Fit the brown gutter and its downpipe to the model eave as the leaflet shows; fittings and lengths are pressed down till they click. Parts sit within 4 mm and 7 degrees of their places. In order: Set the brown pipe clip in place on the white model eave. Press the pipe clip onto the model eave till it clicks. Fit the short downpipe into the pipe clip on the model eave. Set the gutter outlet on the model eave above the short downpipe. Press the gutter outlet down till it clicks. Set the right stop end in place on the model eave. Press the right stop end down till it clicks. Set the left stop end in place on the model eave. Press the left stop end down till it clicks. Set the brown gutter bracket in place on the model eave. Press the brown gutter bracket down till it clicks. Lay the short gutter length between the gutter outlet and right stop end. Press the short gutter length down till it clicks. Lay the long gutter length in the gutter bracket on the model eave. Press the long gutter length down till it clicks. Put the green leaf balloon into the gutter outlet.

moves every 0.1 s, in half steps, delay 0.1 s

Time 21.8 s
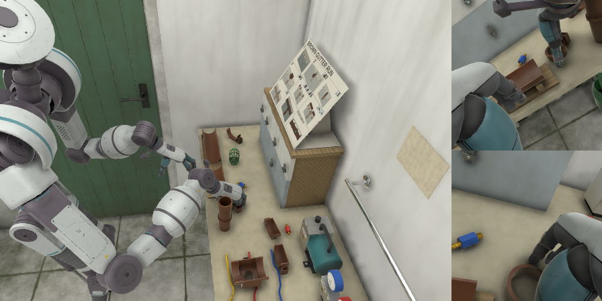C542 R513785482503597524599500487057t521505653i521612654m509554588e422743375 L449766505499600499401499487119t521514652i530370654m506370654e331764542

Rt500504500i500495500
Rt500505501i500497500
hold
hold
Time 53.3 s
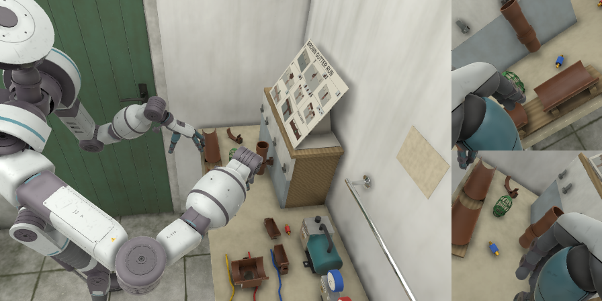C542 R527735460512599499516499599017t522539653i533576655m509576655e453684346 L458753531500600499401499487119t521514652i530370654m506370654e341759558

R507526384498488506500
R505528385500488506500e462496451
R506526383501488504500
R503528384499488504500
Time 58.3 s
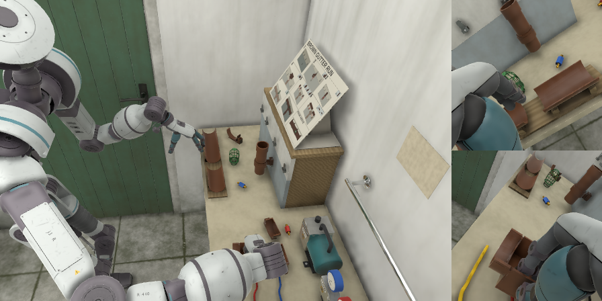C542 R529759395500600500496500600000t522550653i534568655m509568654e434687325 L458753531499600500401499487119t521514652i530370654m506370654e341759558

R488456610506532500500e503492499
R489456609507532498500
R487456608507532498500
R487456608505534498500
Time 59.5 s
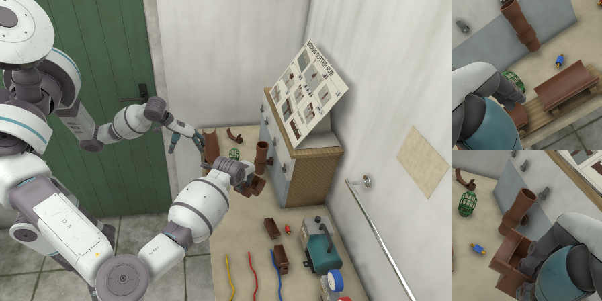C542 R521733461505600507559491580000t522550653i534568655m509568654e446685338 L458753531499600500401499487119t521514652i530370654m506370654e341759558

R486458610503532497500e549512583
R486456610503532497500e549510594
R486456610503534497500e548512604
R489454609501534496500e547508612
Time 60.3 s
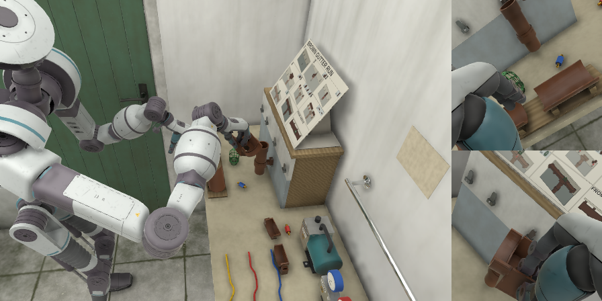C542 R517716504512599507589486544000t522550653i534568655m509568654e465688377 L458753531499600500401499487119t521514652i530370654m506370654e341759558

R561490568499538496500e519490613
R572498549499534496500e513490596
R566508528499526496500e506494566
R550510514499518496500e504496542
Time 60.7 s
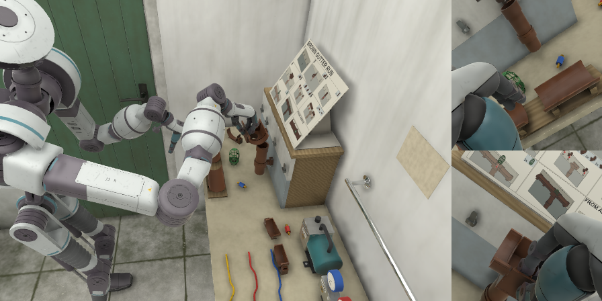C542 R528713519516599504597484520000t522550653i534568655m509568654e469686400 L458753532499600500401499487119t521514652i530370654m506370654e341759558

R529504502
hold
R501502496500500500500
hold
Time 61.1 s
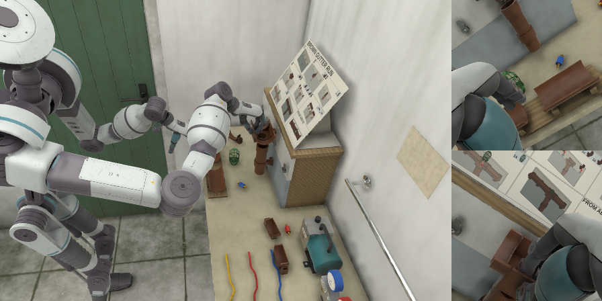C542 R535714521517598503598482513000t522550653i534568655m509568654e470686406 L458753532499600500401499487119t521514652i530370654m506370654e341759558

hold
R508506501
R515512501
R513516500
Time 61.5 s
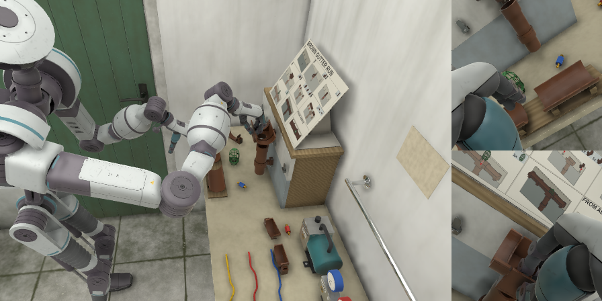C542 R535714521517598503598483513000t522550653i534568655m509568654e470686406 L458753532499600499401499487119t521514652i530370654m506370654e341759558

R506516500
R502516501
R500516500
hold
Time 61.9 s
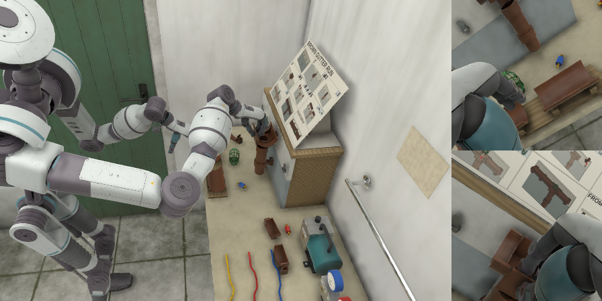C542 R537718521517598503598483513000t522550653i534568655m509568654e469687406 L458753531499600499401499487119t521514652i530370654m506370654e341759558

hold
hold
R501508498501498498500
R501516498
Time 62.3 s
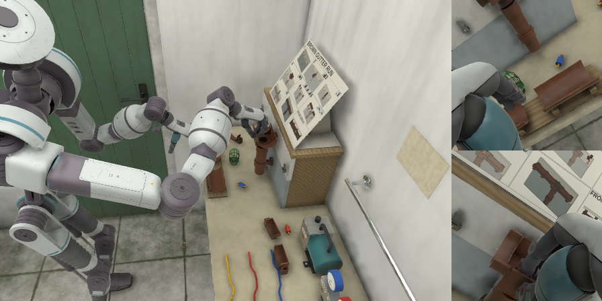C542 R537719521517598503598483513000t522550653i534568655m509568654e469688406 L458753531499600499401499487119t521514652i530370654m506370654e341759558

R500522500498500499500
R499518502498502499500
R499512502
R499506502
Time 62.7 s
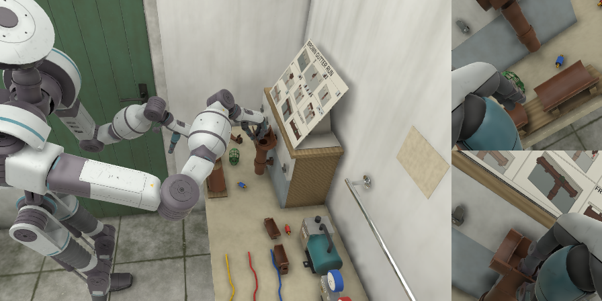C542 R537722521518598502598482513000t522550653i534568655m509568654e468690406 L458753531499600500401499487119t521514652i530370654m506370654e341759558

hold
R500498500
hold
Rt501513496i498492497m499493497
R500500500t500501500i500500501m500499500
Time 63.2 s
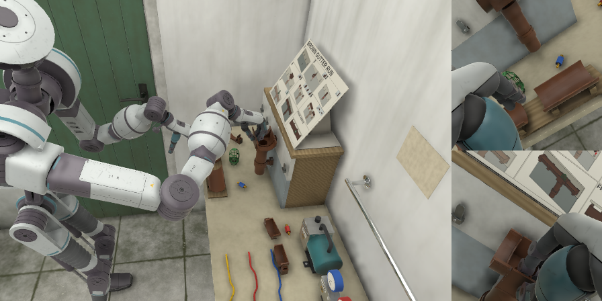C542 R537723521518598502598482513000t522549653i534568655m509568655e468690407 L458753531499600499401499487119t521514652i530370654m506370654e341759558

Rt500499500i500501500m500501500
hold
Rt500500499i500501499m500501499
Rt500500499
Rt500496500i500505500m500505500
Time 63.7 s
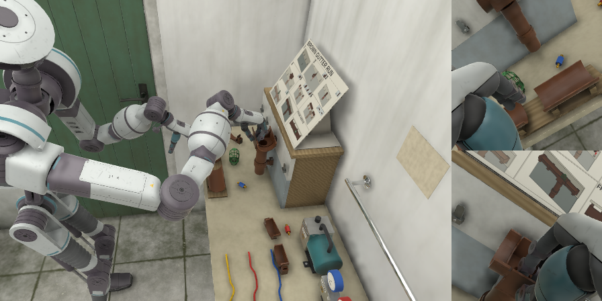C542 R537723521518598502598482513002t522547653i534570655m509570655e468690407 L458753531499600499401499487119t521514652i530370654m506370654e341759558

Rt500491500i500507500m500507500
hold
Rt500496500
hold
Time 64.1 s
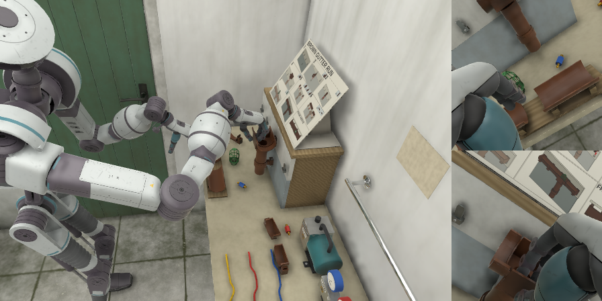C542 R537723521518598502598482513016t521540653i534576655m509576654e468690407 L458753531499600499401499487119t521514652i530370654m506370654e341759558

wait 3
Rt500503500i500496500m500497500
Rt500505500i500495500m500495500
Ri500495500m500495500
Rt500504500i500495500m500495500
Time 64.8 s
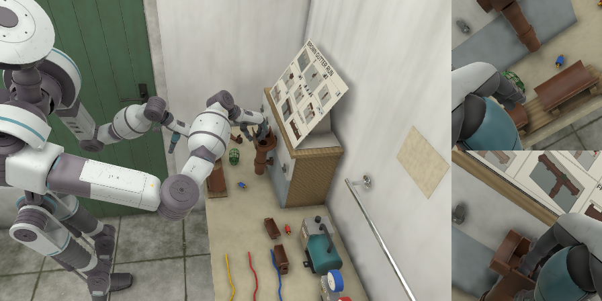C542 R537723521518598502598482513010t522542653i534573655m509574655e468690407 L458753531499600499401499487119t521514652i530370654m506370654e341759558

Rt500504500i500495500m500495500
Rt500504500i500494500m500495500
Rt500504500i499495500m500495500
Rt500504499i499497499m500498499
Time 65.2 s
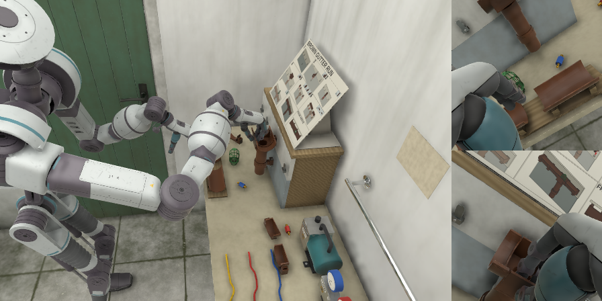C542 R537723521518598502598482513001t522546653i534568655m509568655e468690407 L458753531499600499401499487119t521514652i530370654m506370654e341759558

Rt501514495i498493497m499494496
Rt503524490i497489495m499490494
Rt503526488i497487494m499488493
R500500500500502500500t503526489i497486494m499487493
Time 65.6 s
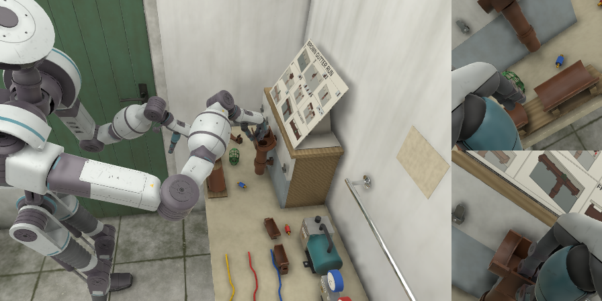C542 R537723521518598502598482513000t521548652i533566655m509567654e468690407 L458753531499600499401499487119t521514652i530370654m506370654e341759558

Rm498487494
hold
Rt501513495i498493497m499494497
Rt500501500i499500500m501500500
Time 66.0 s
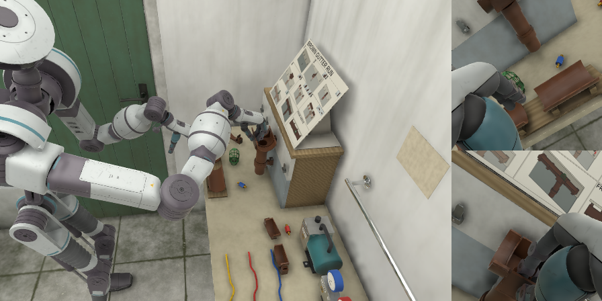C542 R537723521518598502598482512000t521548652i534566654m509567654e468690407 L458753532499600499401499487119t521514652i530370654m506370654e341759558

Rt500499500i500501500m501501500
hold
Rt500500499i500501499m500501499
Rt500500499m500501499
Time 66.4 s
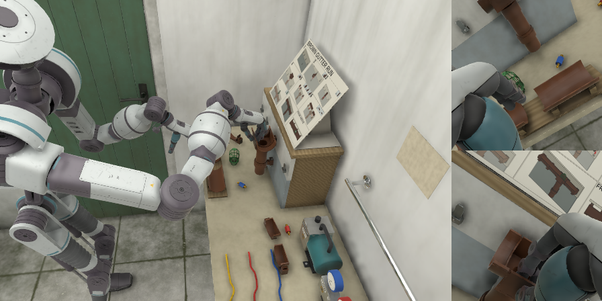C542 R537723521518598502598482512002t521546653i534568655m510568654e468690407 L458753531499600499401499487119t521514652i530370654m506370654e341759558

Rt500496500i500505500m500505500
Rt500491500i500510500m499509500
Rt500493501i500508501m499507501
Rt500497501i500504501
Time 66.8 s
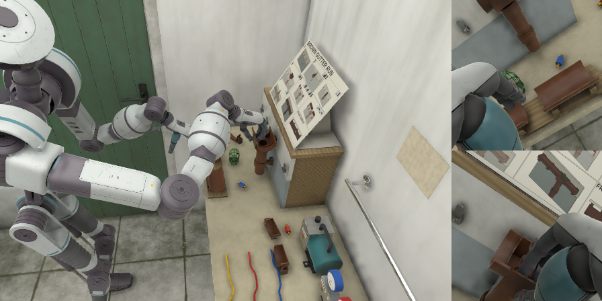C542 R537723521518598502598482512017t521539652i533577654m509577654e468690407 L458753531499600499401499487119t521514652i530370654m506370654e341759558

hold
Rt500501500i500499500
Rm500499500
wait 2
Rt500503501i500495500m500496500
Rt500504501i500494500m500494500
Rt500505500i500493500m500494500
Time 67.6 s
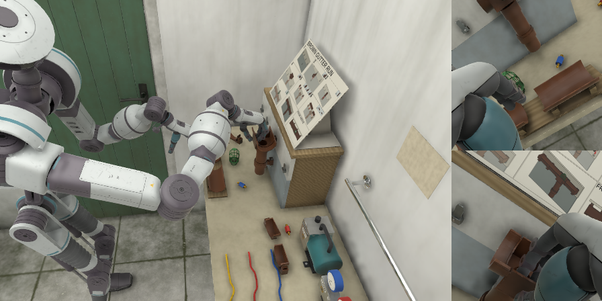C542 R537723521518598502598482512013t521541654i534574655m509574655e468690407 L458753531499600499401499487119t521514652i530370654m506370654e341759558

Rt500507499i500493499m500494499
Rt500506500i500493500m500494500
Rt500505500i500495500m500495500
R499500502t501505498i499497498m499498498
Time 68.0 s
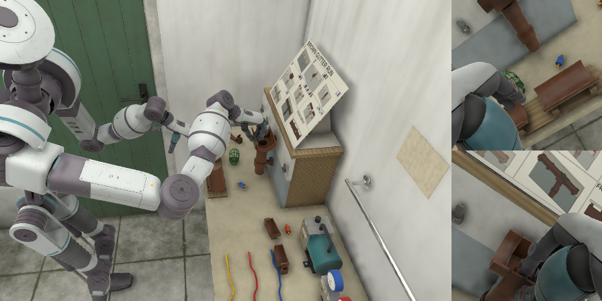C542 R537723521518598502598482512001t521546654i534567656m510568655e468690407 L458753531499600499401499487119t521514652i530370654m506370654e341759558

Rt502516494i498493496m499494496
R499498502500502500500t503525489i497489494m499490493
Rt503526489i497487495m499488494
Rt501513496i498493498m499494498
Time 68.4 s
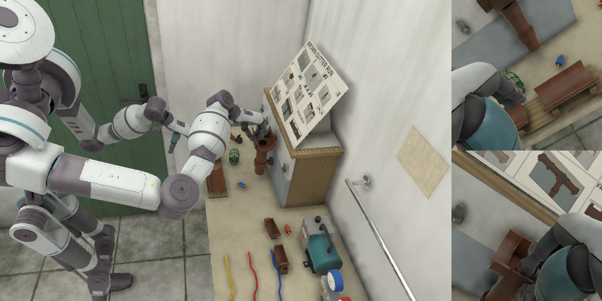C542 R537723521518598502598482511000t521549653i534567654m510567654e468690407 L458753531499600500401499487119t521514652i530370654m506370654e341759558

R500500500t500499500i500500501m499500500
Rt500498501i500501500m499501500
Rt500499500
Rt500499500i500501499m500501500
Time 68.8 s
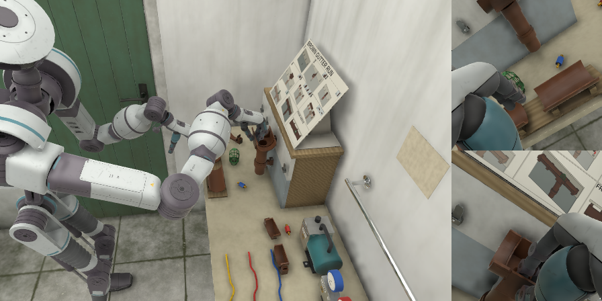C542 R537723522518598502598482511002t521546653i534568655m509569655e468690408 L458753531499600500401499487119t521514652i530370654m506370654e341759558

Ri500501500m500501500
Rt500495500i500506500m500505500
Rt500493500i500508500m500507500
Rt500495500
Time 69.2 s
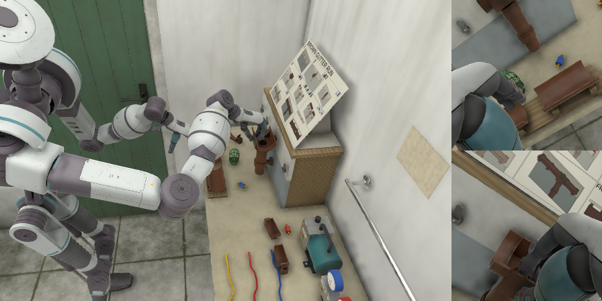C542 R537723522518598502598482511009t521543653i534572655m509572654e468690408 L458753531499600499401499487119t521514652i530370654m506370654e341759558

hold
hold
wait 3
R500480500e505484498
R502462501502502501500t500503500i500498500m500498500e508476501
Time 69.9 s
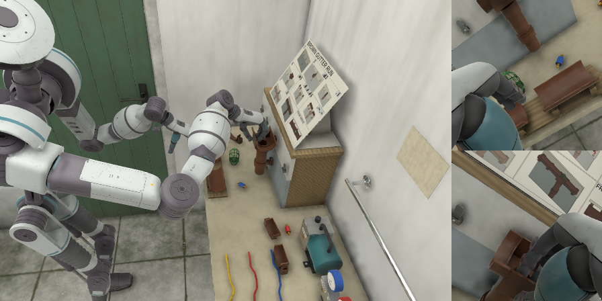C542 R537723522518598502598482511017t521539653i534577655m509576655e468690407 L458754531499600499401499487119t521514652i530370654m506370654e341759558

R510454501504512499500t500506500i500495500m500495500
R516470502506524500500i500495500m500495500
R525482502508534501500t500505500i500494500m500495500
R528490504509538499500t500505500i500494500m500495500
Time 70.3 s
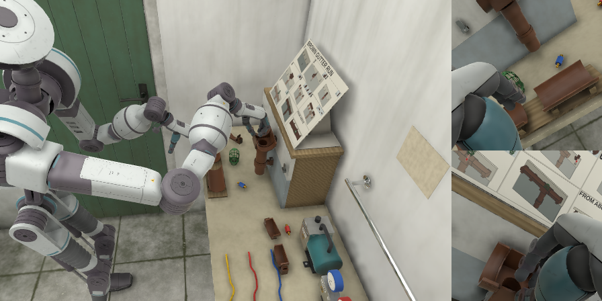C542 R539715522518598504598482500007t521545653i534572655m509572655e469687410 L458753531499600500401499487119t521514652i530370654m506370654e341759558

R531498503507540498500t500505500i500494500m500495500
R529500502508540496500t500505500i500495500m500495500e496494552
R529498502508540496500t501506498i499496498m500497498e496492552
R529498502508540494500t502516494i498491496m499492496e494494553
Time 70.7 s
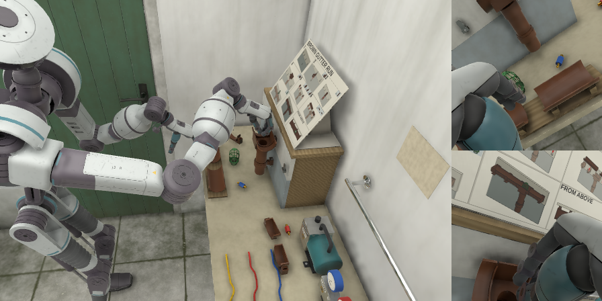C542 R545715522520598505594482472000t521550653i534565655m509566655e468687420 L458753532499600500401499487119t521514652i530370654m506370654e341759558

R528500504508540494500t503524490i497488495m499488494e493496557
R527500503506540494500t502518493i498491497m499491496e493492557
R522500504506534496500t501510497i499495499m500496499e493488550
R518502502504526495500t500502499i500499500m500500501e497480537
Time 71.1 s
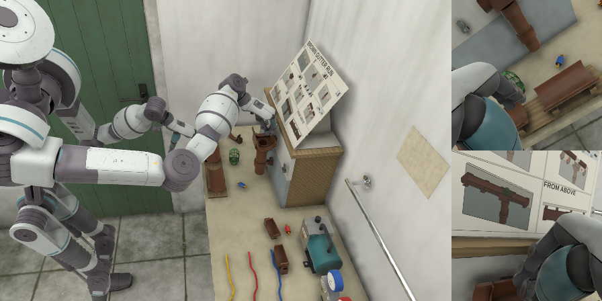C542 R551715522524597504582482446000t521554652i534563654m508563653e467685430 L458753531499600500401499487119t521514652i530370654m506370654e341759558

R512510502501516496500t500500499i500500499m500501501e502476518
R504526499t500500499i500500499e506478502
R503536499e506486494
R503532499t500502500e502494494
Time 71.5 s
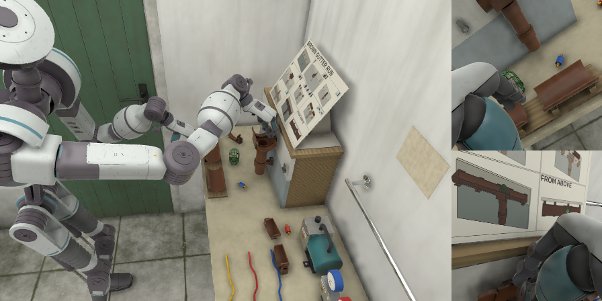C542 R553717523527596503576481438000t521551652i534564654m508564654e467682435 L458753531499600500401499487119t521514652i530370654m506370654e341759558

R504542499i500500501e498510499
R506550500e496520501
R508552501m500499499e496520501
R508550501
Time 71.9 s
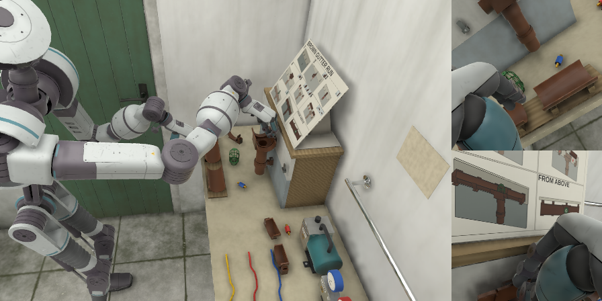C542 R553717523529596504576480438000t521551653i534563654m508564654e468680435 L457753531500600500401500487119t521514652i530370654m506370654e340759558

R508534501
R506516500
R498494499499494510500t500498500i500504501m501504501
R486474497499488510500t500490500i500512501m501511500
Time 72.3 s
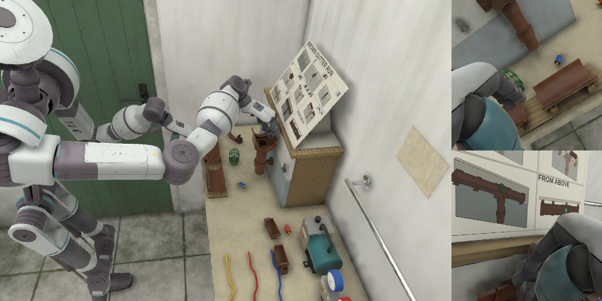C542 R553717523528596504576480438000t521551653i534564654m508564654e468680434 L457754531499600499401499487119t521514652i530370654m506370654e340759558

R467464492497480509500t500485501i501515501m500515501
R446460489497472509500t500487500i500512499m500512500e511484445
R434474489496466511500t500493500i499506499
R435480492493464513500
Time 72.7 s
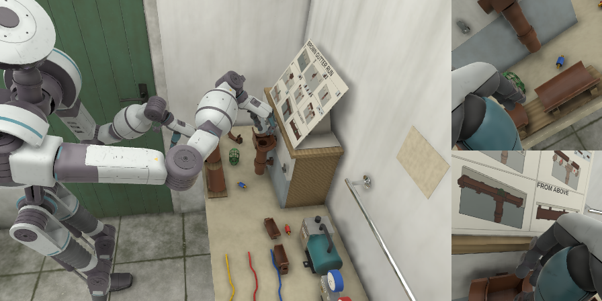C542 R543710521521598505587484454023t521536653i534579654m509580654e471678423 L458753531500600499401500487119t521514652i530370654m506370654e341759558

R439484493493464513500
R443484494493466513500
R451486493494472511500e506492460
R460490494495478509500e504490472
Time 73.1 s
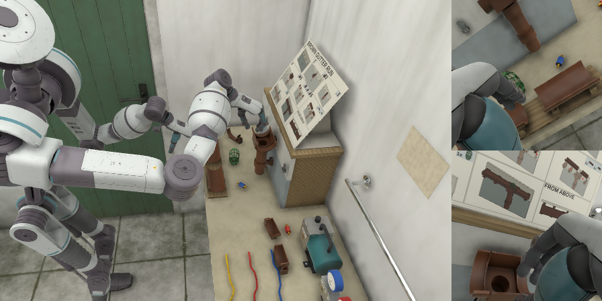C542 R533707520514599505596488473024t521536653i534580654m509580654e471678416 L458753532500600499401499487119t521514652i530370654m506370654e341759558

R478496496
R491498501499494504500
hold
hold
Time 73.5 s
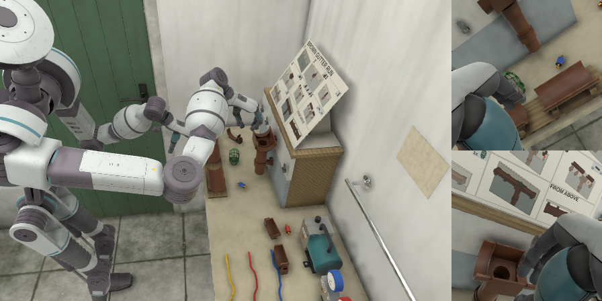C542 R528706520510599504598490481024t521536653i534580654m509580654e472676412 L458753531500600500401500487119t521514652i530370654m506370654e341759558

hold
Lm500501500
Li497500500m500518500
Li495500500m501556481
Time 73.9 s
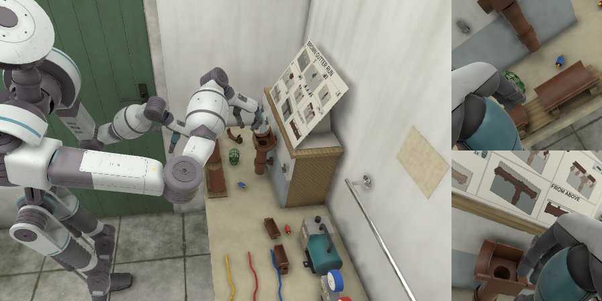C542 R528706520510599504598491481024t521536653i534580654m509580654e472676412 L458753531500600500401500487119t521514652i530370654m506371655e341759558

Li493500499m502565457
Lm502548444
Lm502519460
Li499500500
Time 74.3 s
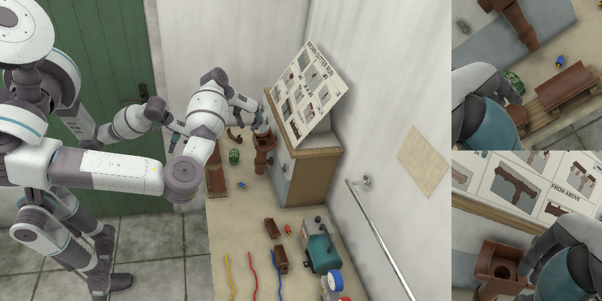C542 R528706520510599504598491481024t521536653i534580654m509580654e472676412 L458753532500600499401499487087t521514652i522371653m508443603e341759558

hold
hold
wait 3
R491492484 Lt500497501i500510502
R479480465 L501498498t500493502i500513502
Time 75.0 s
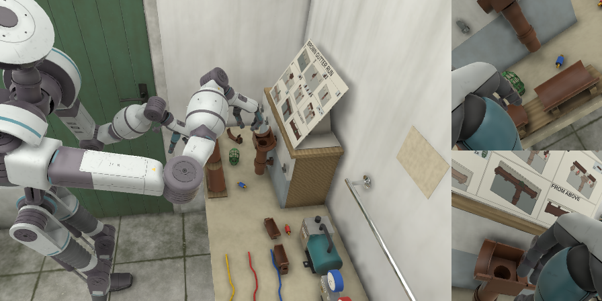C542 R528706520510599504598491481024t521536653i534580654m509580654e472676412 L458753531500600499401499487085t521514652i522371653m508445593e341759558

R465464439 L507484492502498501500t500491501i500514501
R454454422 L520470480506498500500t500489501i500511500
R447448411e498486416 L547470457510496501500t500490500i500510500
R446448408e497476414 L572484436514496503500t500490500i500510500
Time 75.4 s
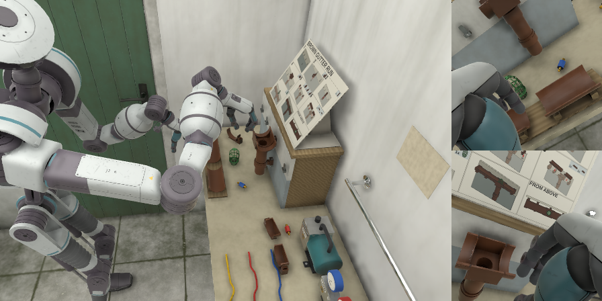C542 R520698507511599504598490481024t521536653i534580654m509580654e472676402 L461749529500600502401500486064t522502654i522390655m508445593e345759557

R447446409e499444406 L587500423514496503500t500491500i500510500
R448446407499500502500e498408397 L590510420514496503500t500491500i500510500
R444444408e493382394 L590514420512496502500t500491500i500510500
R442442407e483372394 L590514422513496500500t500491500i500505500
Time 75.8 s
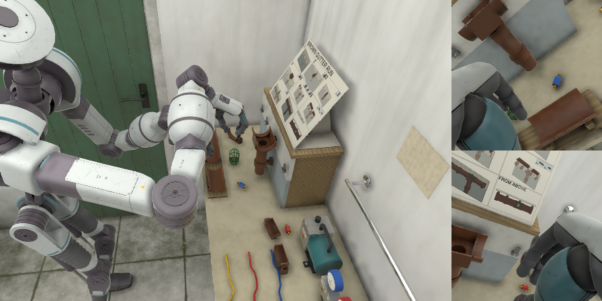C542 R510688489512599504598489482024t521536653i534580654m509580654e472666383 L478750515497599511402499482046t522490654i522403655m508445593e367760549

R444444408e471368396 L588518421513496500500t500491500i500504500e591484447
R444444408e460374399 L590518420513496500500t500491500e597468471
R444444408e455408405 L592518420512496502500t500491499i501513498m500500498e597462471
R446444408e453446411 L591518424512496502500t500501500i499500500m500500499e591464454
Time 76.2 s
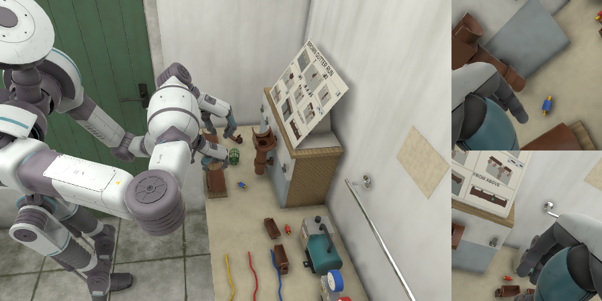C542 R496675469512599504598489482024t521536653i534580654m509580654e464637357 L498753497495598521402499479029t522477654i522411654m508445593e393753537

R446446408e447452411 L590520422510496501500t499500499i499497500e581470433
R444446406e439444410 L592518420511496500500t499500500m500500501e577468428
R444452408e434454411 L592516420511496500500t500498500e576460423
R445470415e438482418 L590518422510496501500e574456422
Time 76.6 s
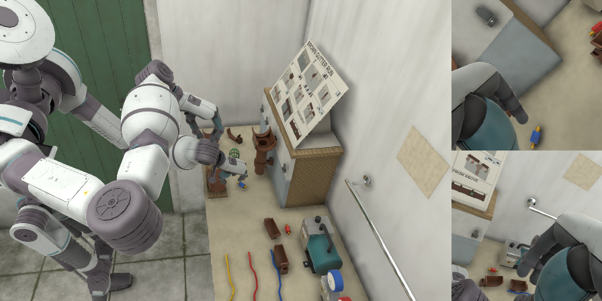C542 R487666453511599504598490482024t521536653i534580654m509580654e456630343 L514756484492596528403499476030t521477653i522408654m508445593e406748527

R463496438 L590520420510498501500e580442435
R481516464 L592520420510498501500e595422455
R494520487 L592522420510496501500e602402464
L592526427510496501500e600390457
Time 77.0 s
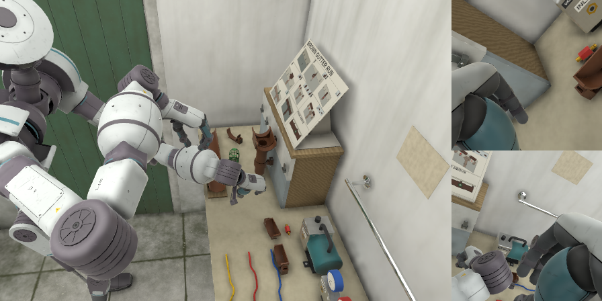C542 R480666441511599504598490482024t521536653i534580654m509580654e446629331 L532760468489593536404499473030t521476653i522408654m508445593e423736513

L584532430510496501500e587386440
L572540436508496501500e571392426
L548544455506498500500e544422437
L525540477504500501500e523454459
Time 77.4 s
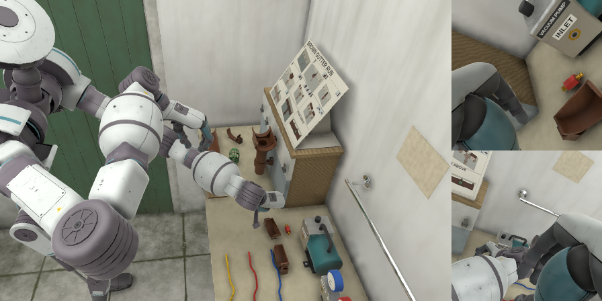C542 R480666442510599504598491482024t521536653i534580654m509580654e446629330 L548767455486589544405500470030t521476653i522408654m508445593e441713501

L508528494500500500500e507482486
L503512499e503498499
Le500502506
hold
